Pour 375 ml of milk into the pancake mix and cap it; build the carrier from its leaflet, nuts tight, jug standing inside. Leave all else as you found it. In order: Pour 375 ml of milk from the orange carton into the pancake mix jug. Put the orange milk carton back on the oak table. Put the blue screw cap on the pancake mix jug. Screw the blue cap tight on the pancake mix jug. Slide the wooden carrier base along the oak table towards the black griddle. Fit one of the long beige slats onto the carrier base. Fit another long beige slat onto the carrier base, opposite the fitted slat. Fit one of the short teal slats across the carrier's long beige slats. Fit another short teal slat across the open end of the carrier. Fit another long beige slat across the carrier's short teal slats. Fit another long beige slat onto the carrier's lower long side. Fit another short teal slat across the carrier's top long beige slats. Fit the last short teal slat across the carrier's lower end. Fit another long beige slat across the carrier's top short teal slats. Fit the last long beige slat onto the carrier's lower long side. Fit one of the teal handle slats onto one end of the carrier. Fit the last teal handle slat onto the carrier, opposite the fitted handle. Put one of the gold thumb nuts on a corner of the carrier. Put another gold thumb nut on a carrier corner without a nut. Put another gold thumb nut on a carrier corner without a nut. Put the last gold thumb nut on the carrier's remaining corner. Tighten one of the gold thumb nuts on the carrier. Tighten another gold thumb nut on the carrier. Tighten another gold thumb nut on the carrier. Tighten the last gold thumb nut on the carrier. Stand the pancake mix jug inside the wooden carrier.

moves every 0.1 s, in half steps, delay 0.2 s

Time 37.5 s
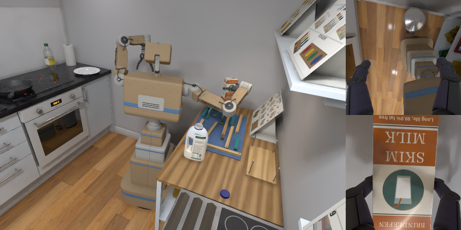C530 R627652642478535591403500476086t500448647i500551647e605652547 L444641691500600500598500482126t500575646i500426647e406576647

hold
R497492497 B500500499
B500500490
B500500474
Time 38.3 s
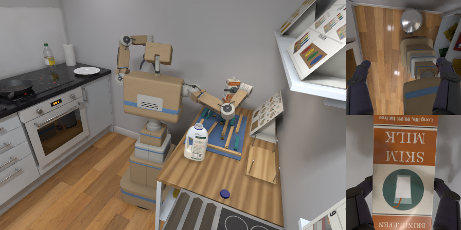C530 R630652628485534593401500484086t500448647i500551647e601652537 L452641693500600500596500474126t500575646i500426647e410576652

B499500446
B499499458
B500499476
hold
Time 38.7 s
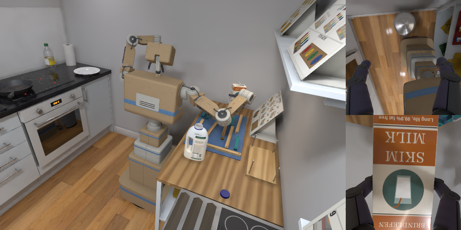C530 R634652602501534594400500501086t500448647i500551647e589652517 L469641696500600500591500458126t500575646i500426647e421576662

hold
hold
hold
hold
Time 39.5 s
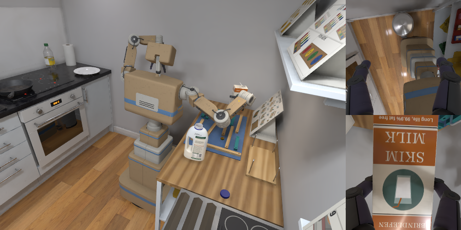C530 R634652597503534594400500504086t500448647i500551647e586652512 L472641696500600500590500456126t500575646i500426647e424576664

R442490438491462492500e475408477
R437488429491456492500e475380487
R435486425490454494500e476356504
R437486426488456495500
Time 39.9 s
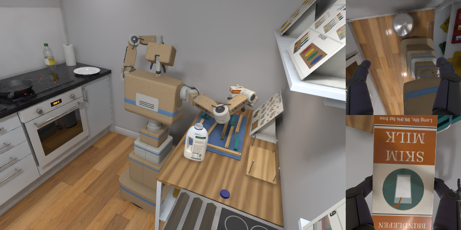C530 R625651588486539591401504483086t500448647i500551647e583642508 L472641696500600500590500456126t500575646i500426647e424576664

R441486427488456495500
R445486428488458495500
R445488428487458497500
R442488420484454497500
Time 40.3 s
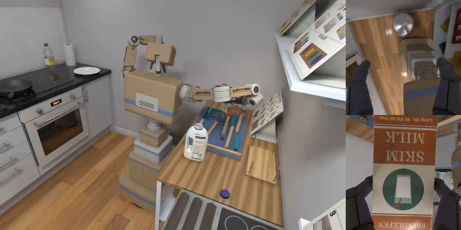C530 R613650573462547580411505454086t500448647i500551647e578612513 L472641696500600500590500456126t500575646i500426647e424576665

R445486423484456497500
R456486434487464500500
R461490441487470500500e534468599
R462492437486468501500e561486632
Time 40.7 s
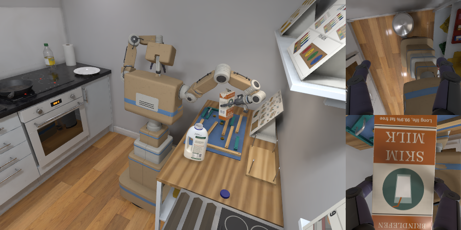C530 R603649557442555560429502430086t500448647i500551647e578589533 L472641696500600500590500456126t500575646i500426647e424576665

R458488428482462500500e574506648
R454486417482458500500e567524629
R452486411479456500500e552532600
R455488405477454502500e540536577
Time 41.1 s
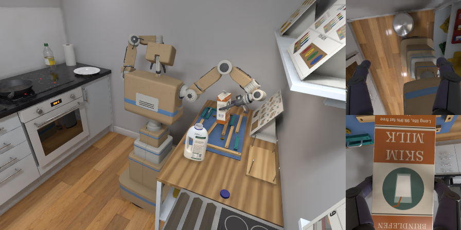C530 R595648543430560539447494415086t500448647i500551647e587585557 L472641696500600500590500456126t500575646i500426647e424576664

R457486404476454504500e534536565
R462488408476456504500e532538555
R463488407473456504500
R466490404473456504500
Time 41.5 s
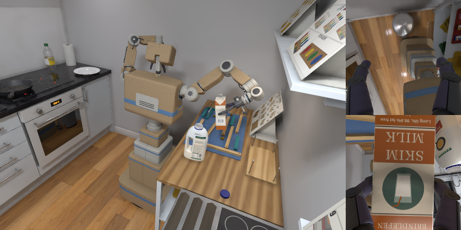C530 R586647524422562508476481405086t500448647i500551647e596591573 L472641696500600500590500456126t500575646i500426647e424576664

R468490401473456504500
R472490403472458505500
R474488400471458507500
R477488400471458507500t500529497i500459492
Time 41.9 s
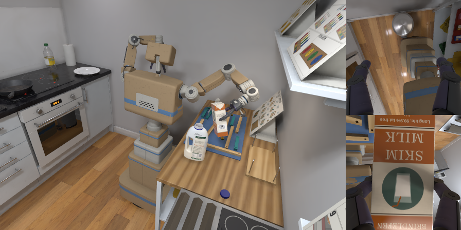C530 R580647504423558474505465406086t500448646i500550647e601599581 L472641696500600500590500456126t500575646i500426647e424576664

R480490400469458506500
R480498402469460506500
R482506404468460507500e520534483
R484522413470462508500e521538478
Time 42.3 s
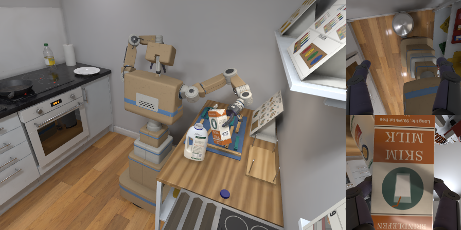C530 R576647483433547443532450420085t500448646i500550647e606607582 L472641696500600500590500456126t500575646i500426647e424576664

R486536439471468507500e518536479
R488538464476474506500e513526482
R494514485e505510491
R495498496494494500500e500502497
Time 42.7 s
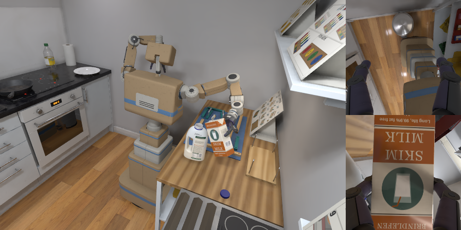C530 R574654467447531421552439440085t500448646i500550647e610614577 L472641695500600500590500456126t500575646i500426647e424576664

hold
R496490499
hold
hold
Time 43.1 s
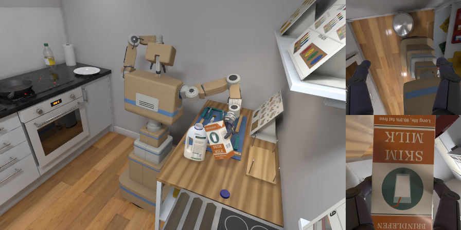C530 R574656466450528418556438445085t500447646i500550647e611615576 L472641696500600500590500456126t500575646i500426647e424576664

R498494499498500499500
hold
hold
R496494499
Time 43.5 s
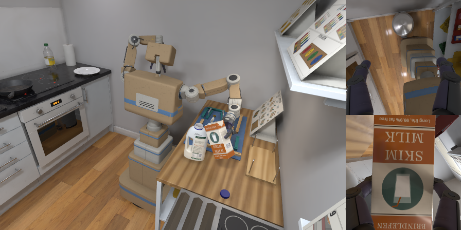C530 R574656466450528418556438445085t500447646i500550647e611615576 L472641696500600500590500456126t500575646i500426647e424576664

R496494499498500499500
hold
R497494500
hold
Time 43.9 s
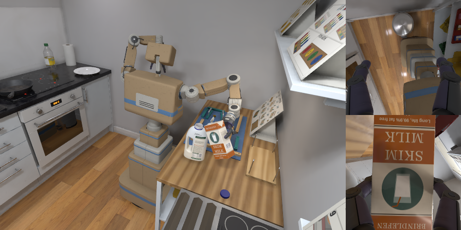C530 R574656466450527418555437445085t500447646i500550647e611615576 L472641696500600500590500456126t500575646i500426647e424576664

hold
hold
hold
hold
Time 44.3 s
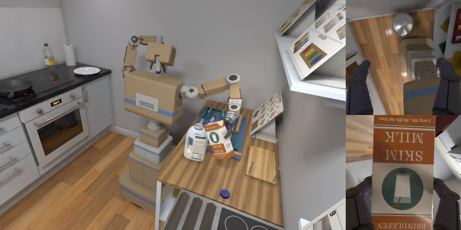C530 R574656466450527418555437445085t500447646i500550647e611615576 L472641696500600500590500456126t500575646i500426647e424576664

hold
hold
hold
hold
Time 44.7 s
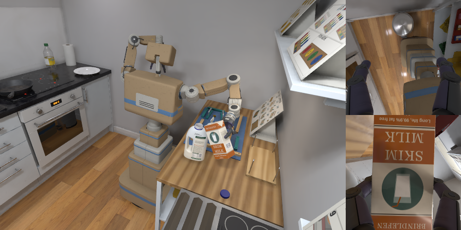C530 R574656466450527418555437445085t500447646i500550647e611615576 L472641696500600500590500456126t500575646i500426647e424576664

hold
hold
hold
hold
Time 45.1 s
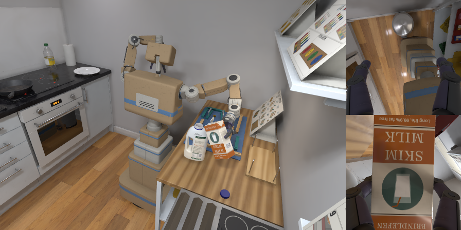C530 R574656466450527418555437445085t500447646i500550647e611615576 L472641696500600500590500456126t500575646i500426647e424576664

hold
R484492507499494486500
R470490517498488475500
R470490517496490476500
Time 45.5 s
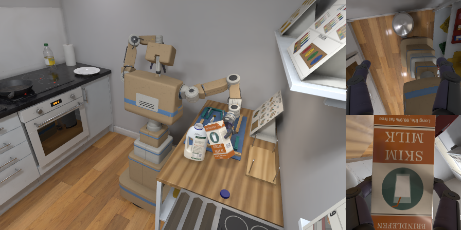C530 R574656466451528418555437446085t500447646i500550647e611615576 L472641696500600500590500456126t500575646i500426647e424576664

R484490510494496485500
R493488505492500491500
R493484505492500494500
R491482505492500494500
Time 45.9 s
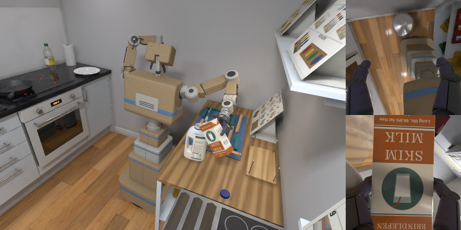C530 R570655468460532414549428451085t500447646i500549647e608610579 L472641696500600500590500456126t500575646i500426647e424576664

R491482505494500492500
R493486502492500491500
R497488500492500491500
R498490499492502494500
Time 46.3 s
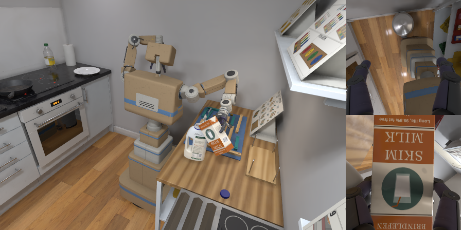C530 R569652469461529413545423454085t500447646i500549647e608610581 L472641696500600500590500456126t500575646i500426647e424576664

R498490499492500494500
R498490499494500492500
R498488499492500491500
R500488497492500491500
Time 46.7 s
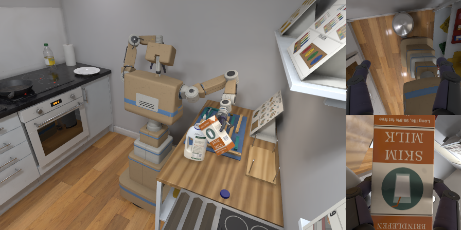C530 R569651469462527411541419458085t500447646i500549647e608610581 L472641696500600500590500456126t500575646i500426647e424576664

R498490496492500494500
R498490496492500494500
R500492497492500494500
hold
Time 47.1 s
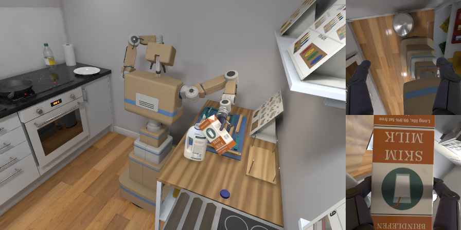C530 R569650469464524410537415462085t500447646i500549647e608611581 L472641696500600500590500456126t500575646i500426647e424576664

hold
hold
hold
hold
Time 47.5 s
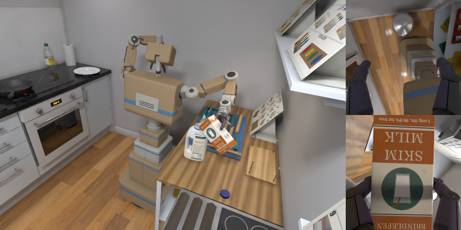C530 R570650469464523409536414464085t500447646i500549647e609612581 L472641696500600500590500456126t500575646i500426647e424576664

R497496497
hold
hold
hold
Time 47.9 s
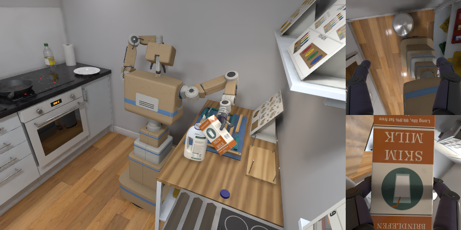C530 R570650468464523409536414464085t500447646i500549647e609612581 L472641696500600500590500456126t500575646i500426647e424576664

hold
hold
hold
R497492500497500495500
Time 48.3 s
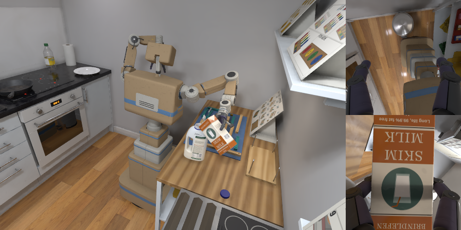C530 R570650468464523409536414464085t500447646i500549647e609612581 L472641696500600500590500456126t500575646i500426647e424576664

R498488499495500493500
R498488499494500492500
R500488497494498492500e497492500
R498490499494498492500e495490496
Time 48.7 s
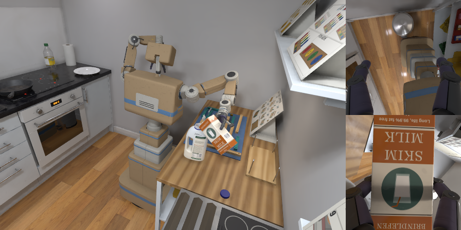C530 R570649468465522409533412466085t500447646i500549647e609612581 L472641696500600500590500456126t500575646i500426647e424576664

R498492499494500495500e495490493
R496494499
R497492497497500497500
hold
